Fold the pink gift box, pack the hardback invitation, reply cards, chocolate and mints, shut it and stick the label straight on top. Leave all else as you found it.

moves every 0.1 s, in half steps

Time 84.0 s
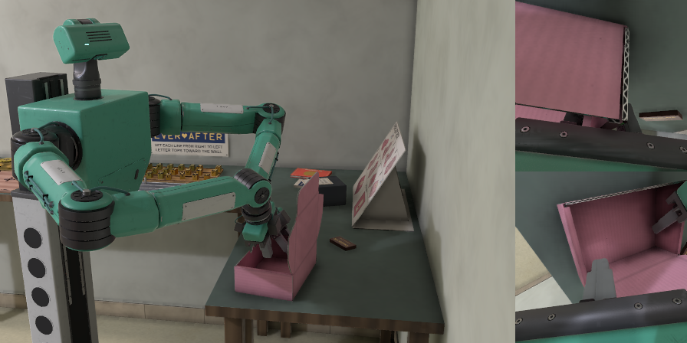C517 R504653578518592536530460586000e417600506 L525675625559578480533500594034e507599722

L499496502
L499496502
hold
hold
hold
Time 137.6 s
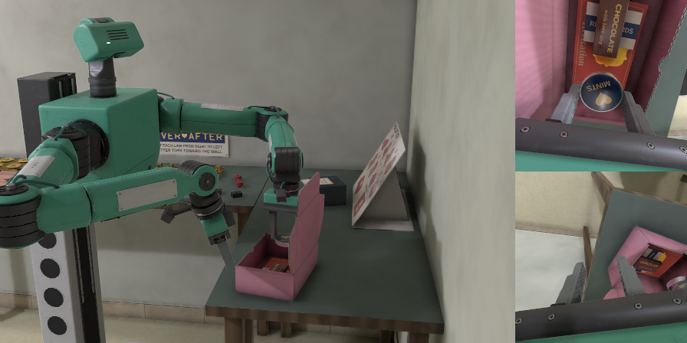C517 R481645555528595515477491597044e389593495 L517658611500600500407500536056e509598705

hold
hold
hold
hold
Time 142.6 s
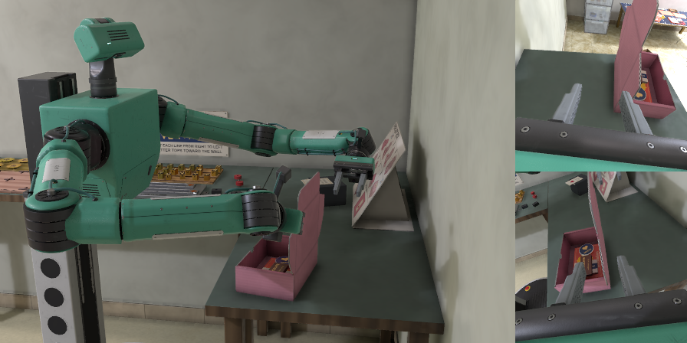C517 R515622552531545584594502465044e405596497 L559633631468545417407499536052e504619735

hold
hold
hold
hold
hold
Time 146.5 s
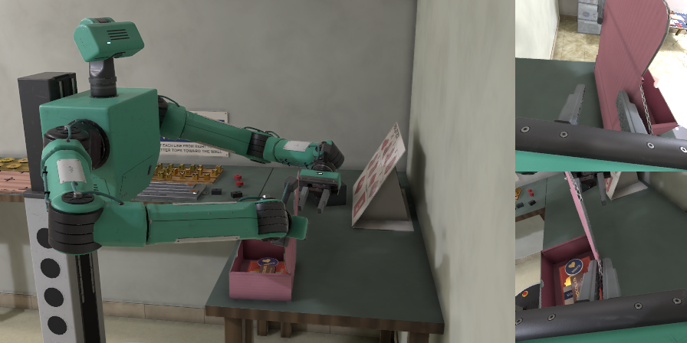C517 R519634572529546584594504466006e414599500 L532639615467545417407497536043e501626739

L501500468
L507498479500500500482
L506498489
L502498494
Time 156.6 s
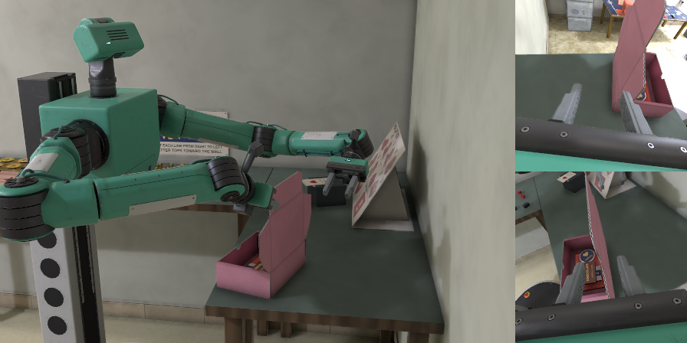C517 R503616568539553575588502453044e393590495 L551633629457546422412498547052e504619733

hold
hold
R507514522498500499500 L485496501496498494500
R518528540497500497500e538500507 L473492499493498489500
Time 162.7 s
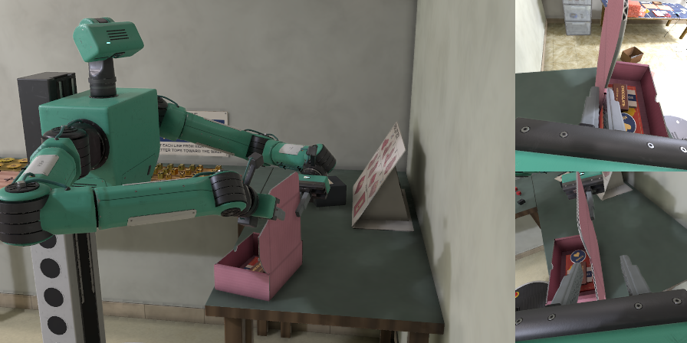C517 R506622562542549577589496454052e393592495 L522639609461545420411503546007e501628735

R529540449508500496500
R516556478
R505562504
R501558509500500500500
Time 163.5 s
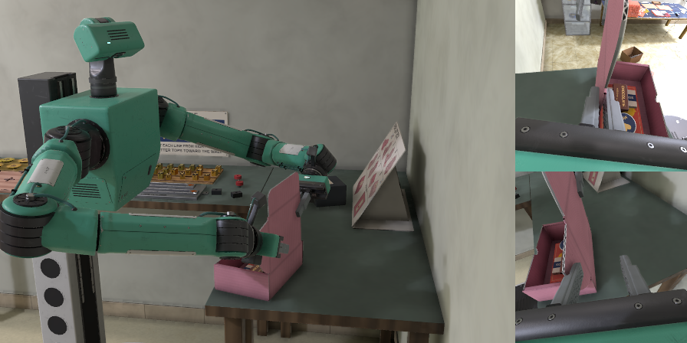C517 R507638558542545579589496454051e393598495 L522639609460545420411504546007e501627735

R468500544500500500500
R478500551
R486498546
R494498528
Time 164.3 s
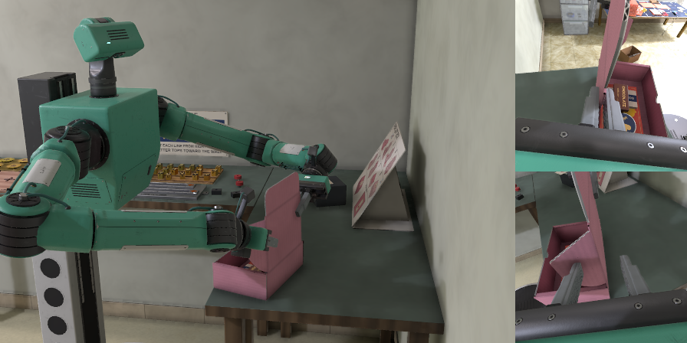C517 R501639567543545578589496454051e391598495 L522639609459546421412503548007e501627735

R491498537
R498498548
R508498549500500500493e535494504
R521496543e544498507
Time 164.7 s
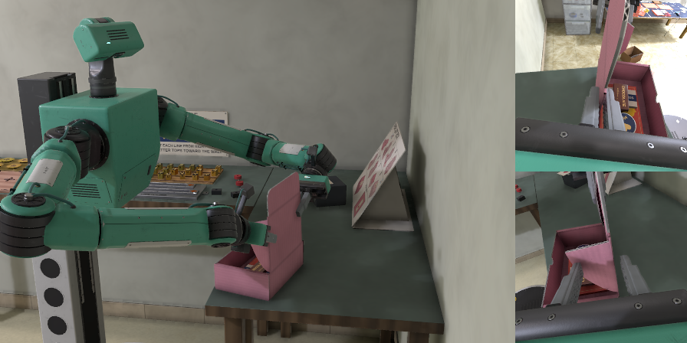C517 R501639575542545578589496454044e394597495 L522639609461546420411504546007e501627735

R525496536500500500482e544500507
R524496523
R520498516500500500490
R517496506500500500480
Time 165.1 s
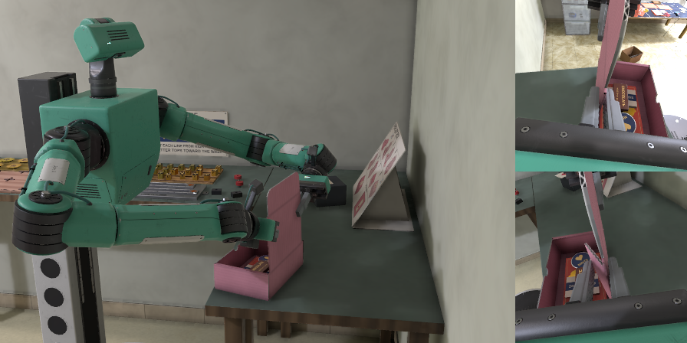C517 R506639579542545578589496454018e400597496 L522639609460546420411504546007e501627735

R509498505
R503498503
R501498503500502500536
R495498502
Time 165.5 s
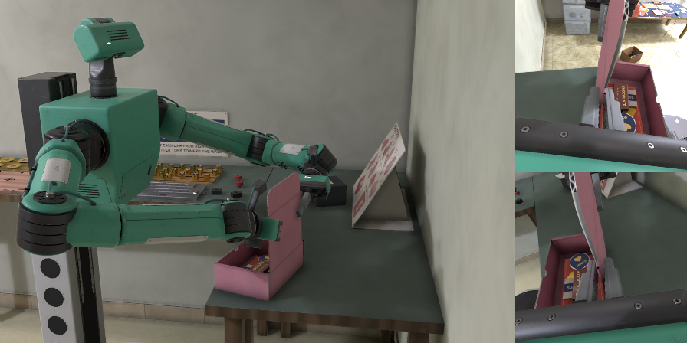C517 R508639580542545579589497455020e402597497 L522639609461546420411503546007e501627735

R486498497
R474490484
R466482471
R461468448
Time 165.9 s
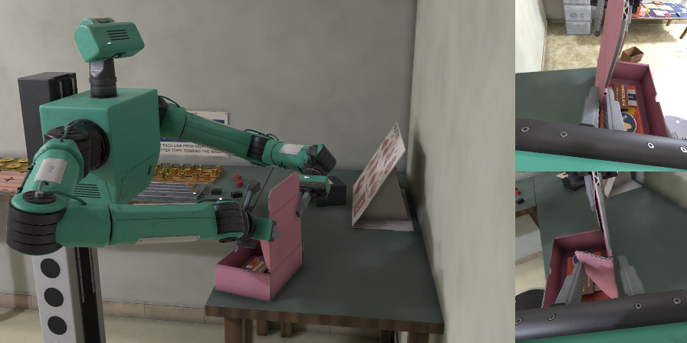C517 R503637576542545579589497454044e396597496 L522639609461546420411504546007e501627735

R466454435498500499508
R490440450487500506500
R517432476476500515500
R533426490467500520500
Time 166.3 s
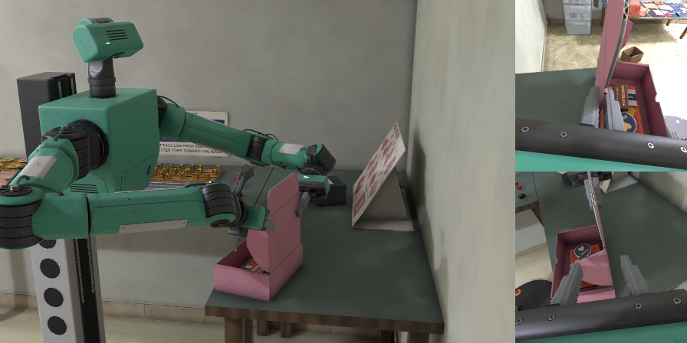C517 R501626566540553575589497454052e391592495 L522639609461546420411504546007e501628735

R534428493465500522500e570446512
R532428492466502520500
R531432496466502520500
R532446507466500520500
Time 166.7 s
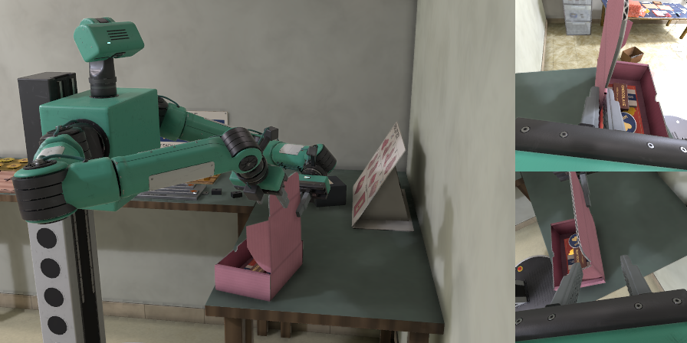C517 R508612564531575558589499454052e405581498 L522639609461546420411504546007e501627735

R531462519466500518500
R529480531467500516500
R527490539465502515500
R526500545463502515500
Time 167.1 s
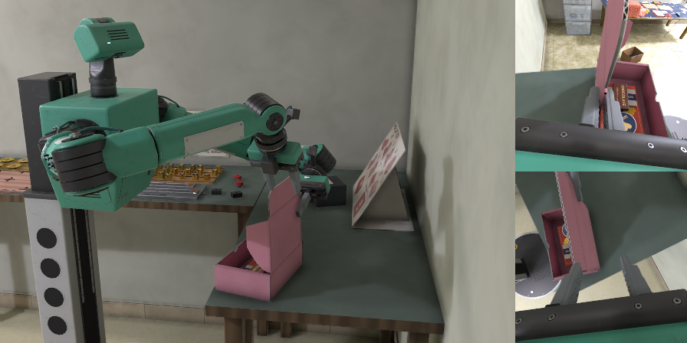C517 R514607569521590538589499454052e421571505 L522639609461546420411504546007e501627735

R527504550463500515500e584444561
R526506552465500515500e584448568
R526504552465500515500
R525506549465500515500
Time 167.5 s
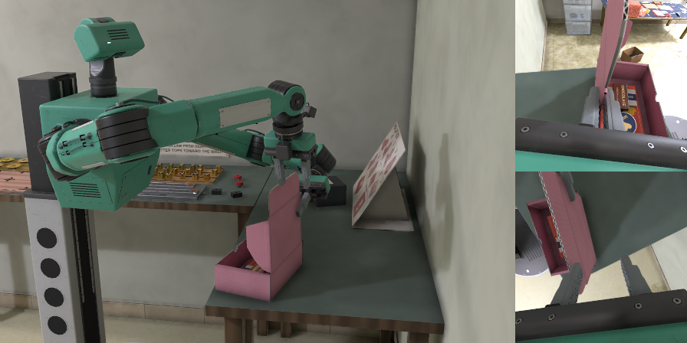C517 R520608579510599514589498454052e438560519 L522639609461546420411504546007e501627735

R524506547468500512500
R515502531478500507500
R502498511
hold
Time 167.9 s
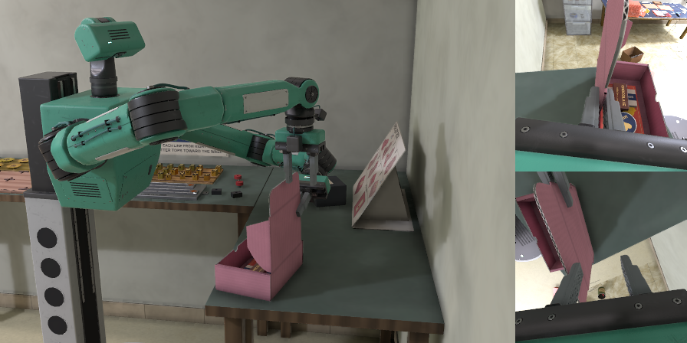C517 R524609585503600498589496454052e448556529 L522639609461546420411504546007e501627735

hold
hold
hold
R492518497499496497500
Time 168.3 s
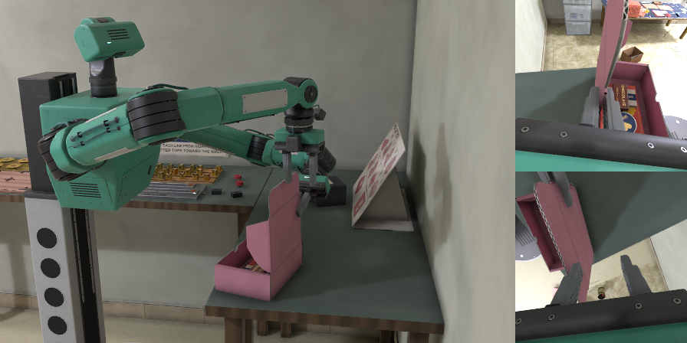C517 R524609585504600498589496454052e448556529 L522639609461546420411504546007e501627735

R485534495499494496500
R470530502499494497500
R459516513
R457512521501500503500
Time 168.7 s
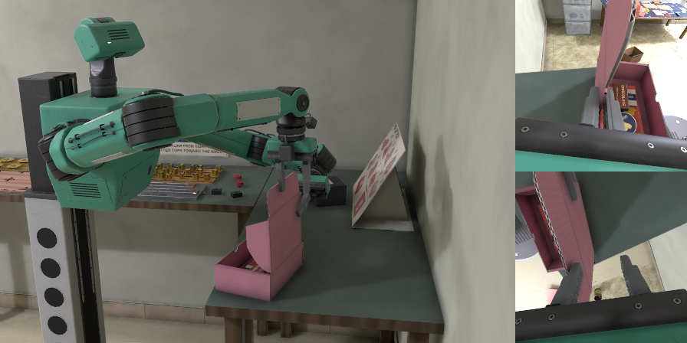C517 R519615585506600497590494458052e445558526 L522639609460546420411504546007e501627735

R459520521504500508500
R464532519506500513500e504512499
R469542515505500515500
R474548512506500513500
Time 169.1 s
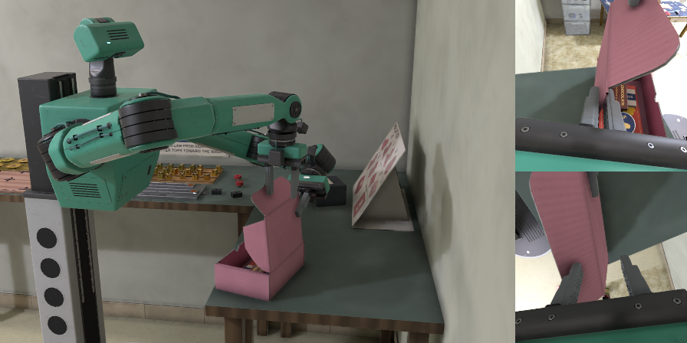C517 R512619589499600501590502457052e445559525 L522640609460546420412505547007e501628735

R480548510506500513494
R480544508505500510500
R483538507503500510496 L497496501500498500537
R488524504 L495498502498494499500
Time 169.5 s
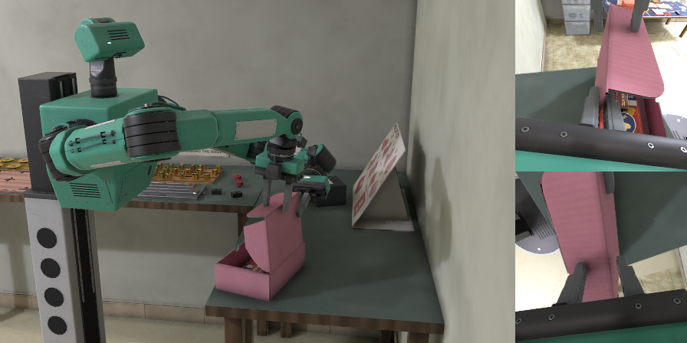C517 R509627590492600504590509458042e446564524 L522639609460546420412505547007e501628735

R497512501 L489500507498490499500
L492496523
L500484542500496500500
L518468564
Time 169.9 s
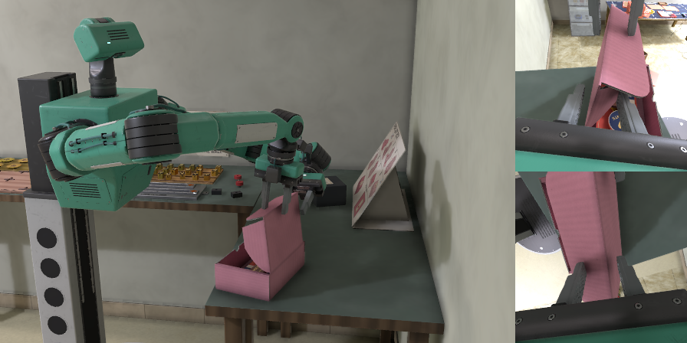C517 R508629591490599505590512458043e447565524 L521638613465545418410506542044e499628741

L530464570502502501460
L541494540509512505460
L548530502517522512468
L548552479520528516500
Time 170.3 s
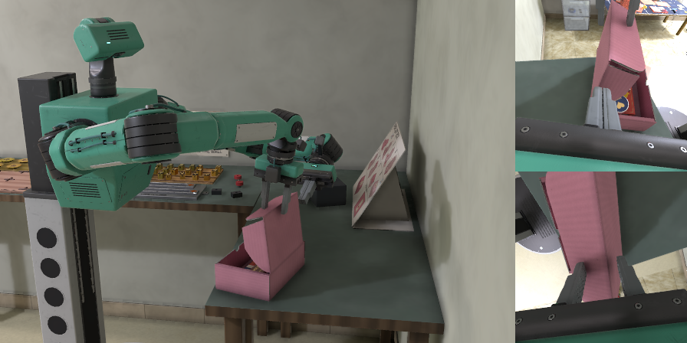C517 R508629591490599505590511458043e447565524 L529637622457548424413500549000e501624740

L543556475520528516500
L520568473515520512500
R498502499 L499580468509510505500
L480590466
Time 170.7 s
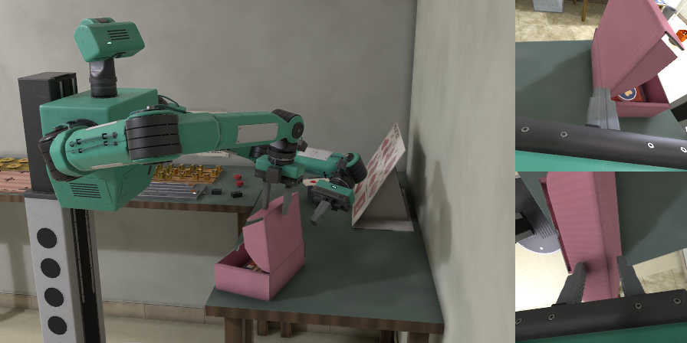C517 R508629591489599505590512458042e447565524 L535651616442551436422486561000e504624722

L471588462
L465572460
R496502501 L463552460500500500500
R483510507497500490500 L465534462
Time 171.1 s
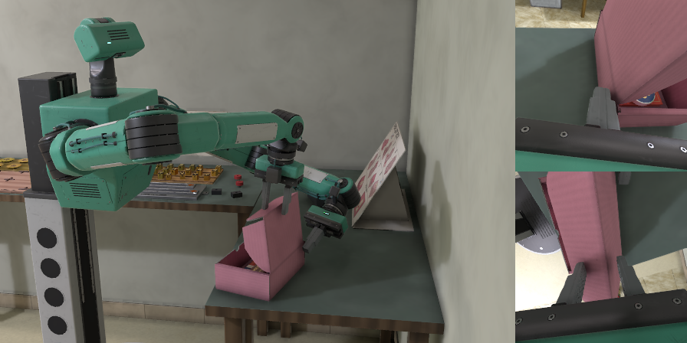C517 R508629591490599505590512458042e447565524 L528666608442551437422486561000e501632716

R468518514491500482500 L464522464
R458524517487500476500 L476510477
R457528519488500474500 L488504492
R462534518488500473500
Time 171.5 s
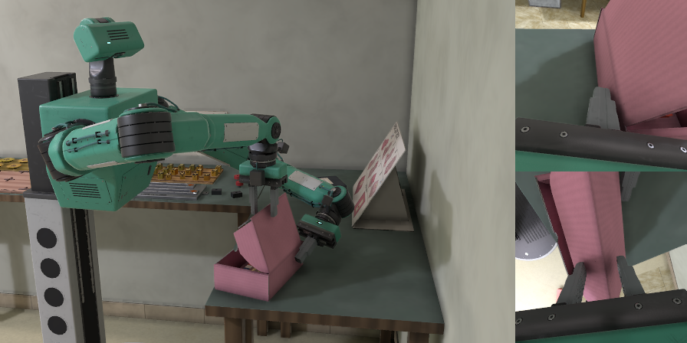C517 R502632594502600499591498458042e444563522 L524670603442551437422486561000e500634713

R466536518487500472500e499492502
R469538515487500472500e506490508
R472540513487500472500
R475542510487500472500
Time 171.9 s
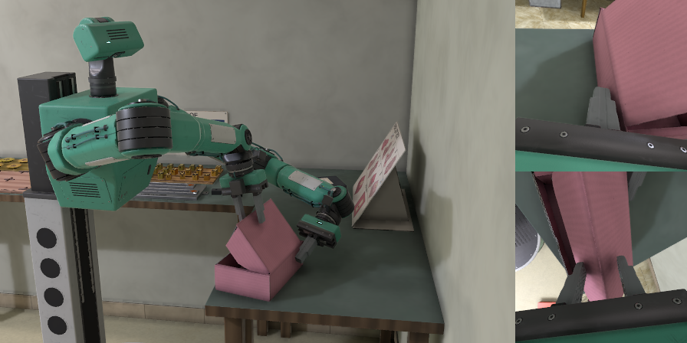C517 R494640597523597489588474459043e444561523 L524670603442551436422486561000e500634713

R480540510488500474500
R489526507493500483500
R499512504
hold
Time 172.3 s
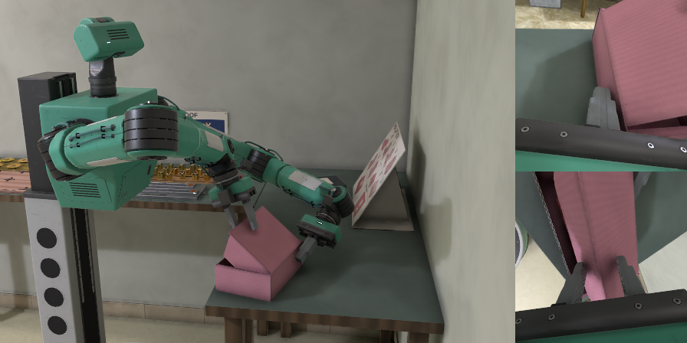C517 R491646599534593484584462461043e446562524 L524670603442551436422486561000e500634713

hold
R495526502491502484500
R488550504485502469500
R487558506483500464500
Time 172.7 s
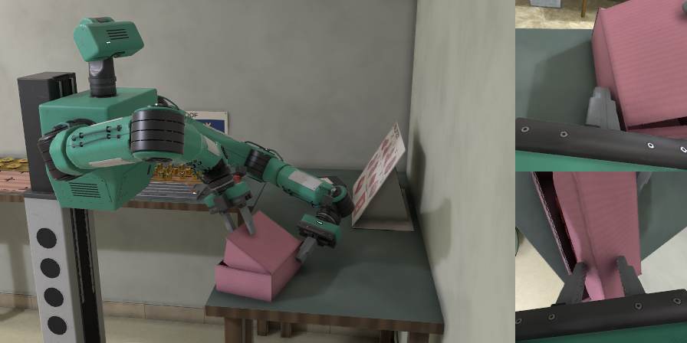C517 R489651599543588480580453463043e450565527 L524670603442551436421487560000e500634713

R492548506486500468525
R488538509491500478500e539532535 L494500500
R479532512
R480540510502500505500
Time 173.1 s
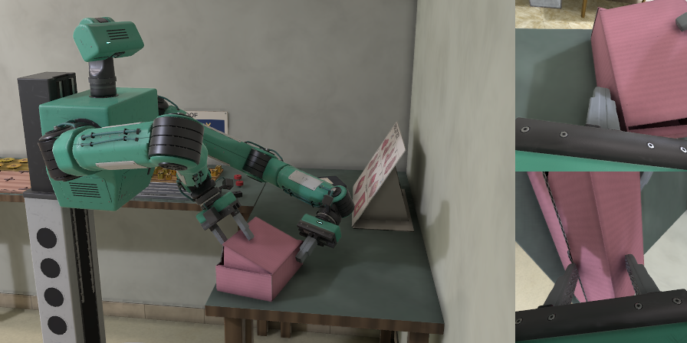C517 R486656601556578474571438467064e457570533 L524669603442551436421487560000e500634713

R485548507507500515500 L497498501
R492554504510500520500 L512484519
R500558500511502523500 L531462538
R510558497511502523500 L540452550
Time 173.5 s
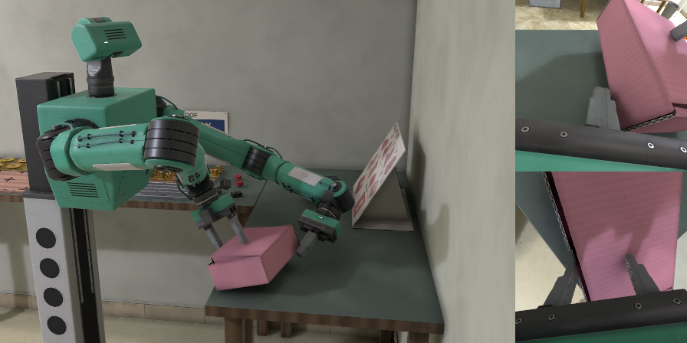C517 R482660603545587479579450463067e456572531 L526666607442551437422487561000e501633715

R510546495508500520500 L538450549
R500502500499500502500 L487516483
R498502499501500503500 L473538463
R501502498
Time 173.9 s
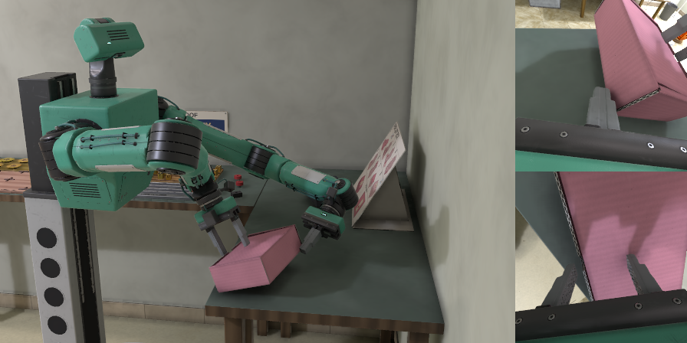C517 R483661603544587479579451463068e456572531 L526667608441551437422486561000e501633716

hold
hold
R499472504 L511474517
R499450502 L526452528
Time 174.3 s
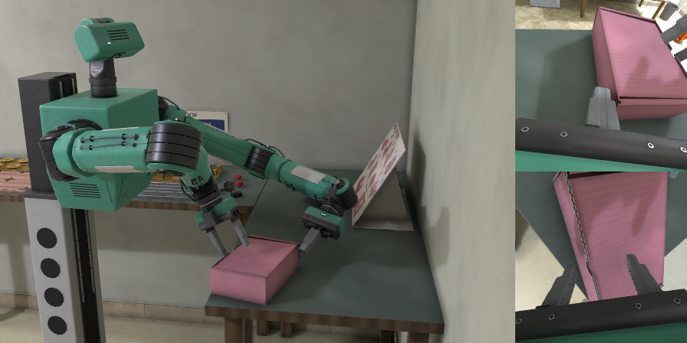C517 R483659602544587479579451463068e455571531 L527664609442551437422486561000e501632717

R497438501 L534438535
R497444501e481460493 L529444533
R497462501 L520462522
L506486508
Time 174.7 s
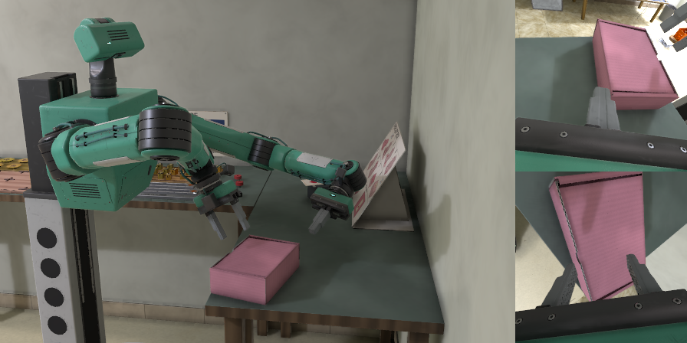C517 R483648603545587479579451463068e452563529 L534653615442551437422486561000e503626720

hold
R500500500
L497498501
hold
hold
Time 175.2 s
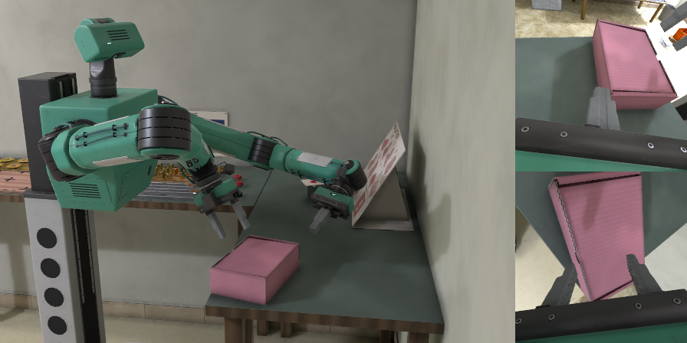C517 R483648602544587479579451463068e452563529 L534653615442551437422486561000e503626720

L496498501
hold
hold
hold
B499500504
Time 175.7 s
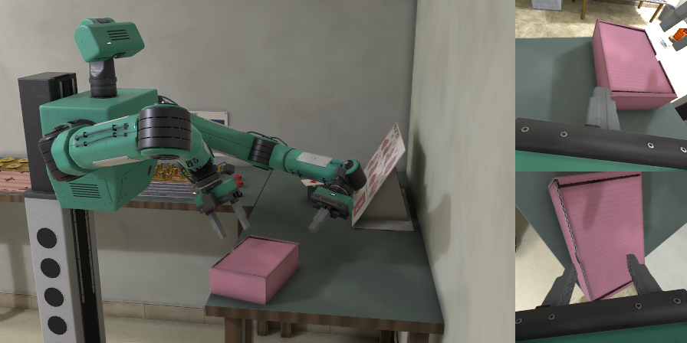C517 R483648603544587479579451463068e452563529 L534653615442551437422486561000e503626720

B496499515
B492499531
B489498547
B487498559
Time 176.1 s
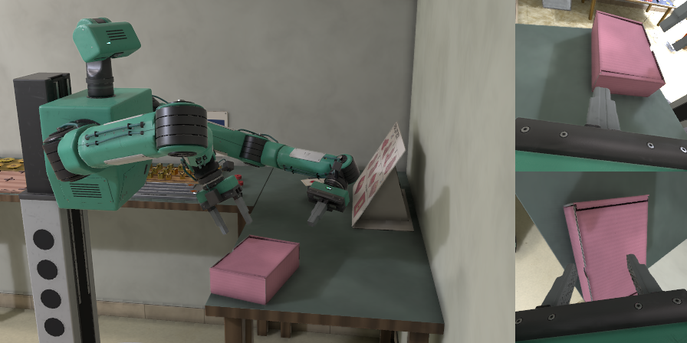C517 R485648613546587484582451471068e459563536 L534653631449551431416486553000e495626730

B485497568
B484497572
B484497572
B485497567
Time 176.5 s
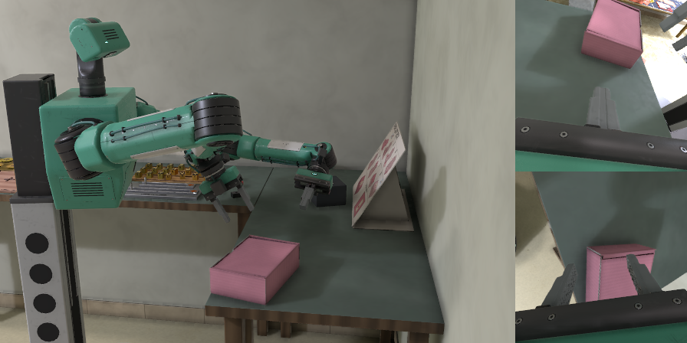C517 R485648636549587494586451488068e476563555 L530653663464551422407486534000e472626752

B487498558
B489498546
B493499530
B497499514
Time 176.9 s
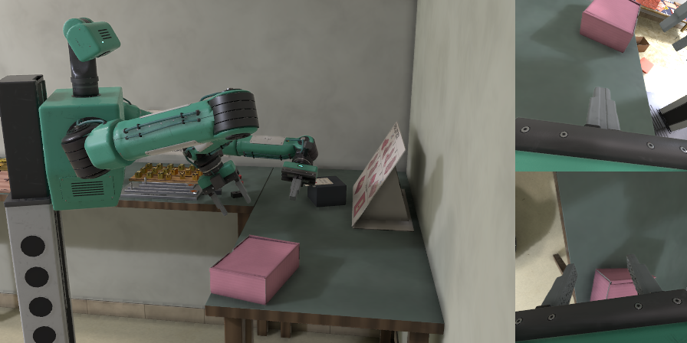C517 R483648649549587499587451498068e484563569 L524653681473551418404486523000e454626764

hold
hold
hold
hold
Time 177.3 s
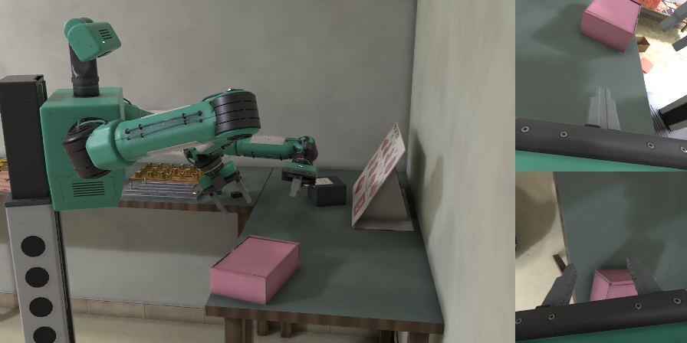C517 R484649649549587499587451498068e485563570 L525654681473551418404486523000e454626764

hold
hold
hold
R511494462490474509460 L512476515496478511526
R523490423482448521460 L526456528494456523500
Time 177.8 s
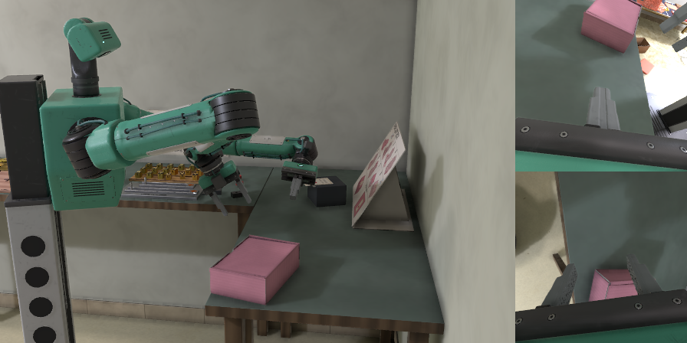C517 R484648649549587500587451500068e483563566 L525653681474551418404486522000e453626766

R528488402478436526460 L533450539493446527500
R526488403478436526460e422496377 L529460538491446526500
R521490404477436524473e425500399 L528472546491446526500
R515490403479438524500e428514409 L527480550491446526500
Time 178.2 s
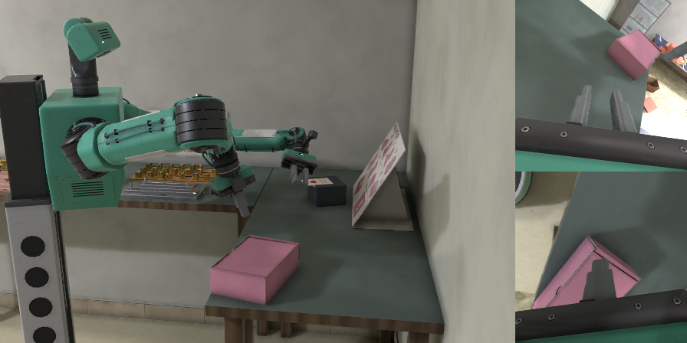C517 R490646627529596503582473550000e467562538 L532644690501543410408465482026e446626777

R504492404485444518500e424550401 L526484552491446525500
R497494401493452508500e412560401 L522488552489446524500
R485496397499460502500e393564401 L517490555489448526500
R478496401504464499500e378578406 L513492560487448525500
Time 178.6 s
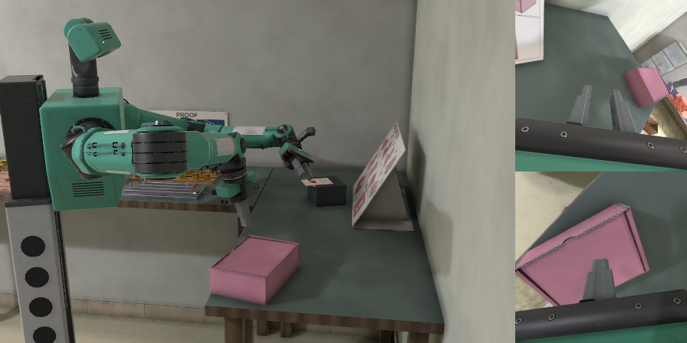C517 R490645606520598506561483577000e447573517 L538642701528540413429448453026e437625788

R471498401507466498500e367588419 L511492565484446526500
R468500400507466498500 L506496568482446528500
R467498401505466498500 L503496571477448528500
R467498401505466498500 L498498571474448527500
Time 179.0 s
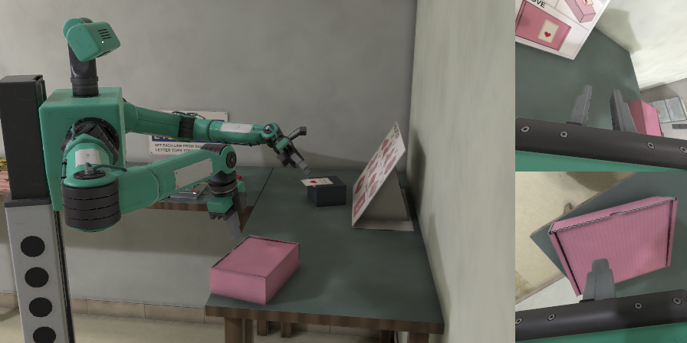C517 R483645585518597516540478589000e417592502 L540641715553538424463430439026e427621799

R467498401506466500500 L492500576469448527500
R467498406506468500500 L485500578465448528500
R478498441503480499500 L480502574464452525500
R490498480 L478504569463456521500
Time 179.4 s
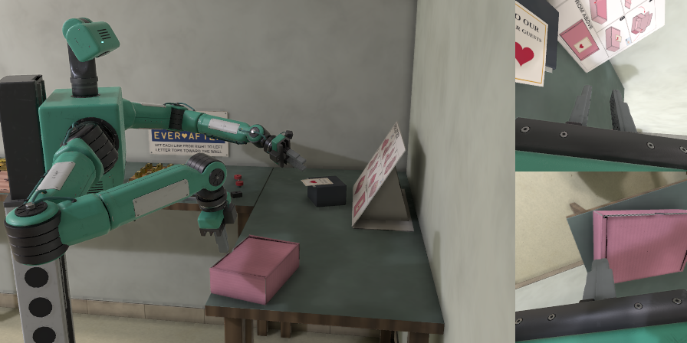C517 R477645568515596524521473594000e394604501 L538641730571534439499413450026e417612808

L479508565459460513500
L483510562456462506500
L482514557455466497500e478472514
R498498499 L482516557455468489500e469530510
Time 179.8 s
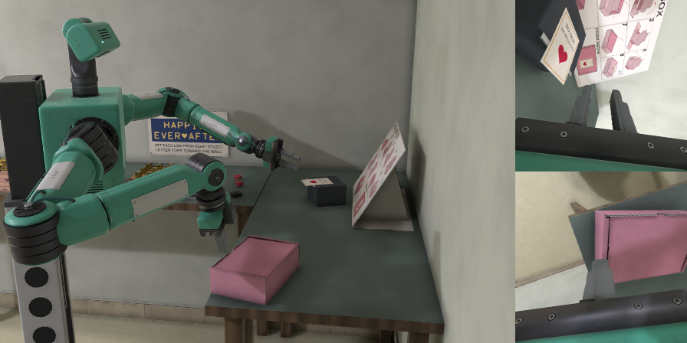C517 R477645567515596523521474594000e394604501 L535643743585521452513403480026e411599813

L483520543465478490500e472544507
L490508522
hold
hold
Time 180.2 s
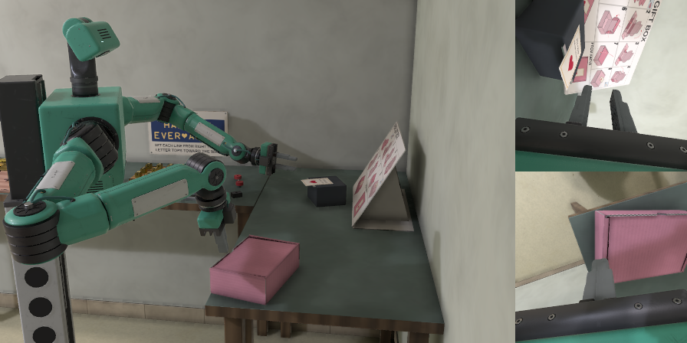C517 R478645568515596523521474594000e395604500 L533646749590510458510401496026e407604814

hold
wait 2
R500498500 L500500500
Re504504499
hold
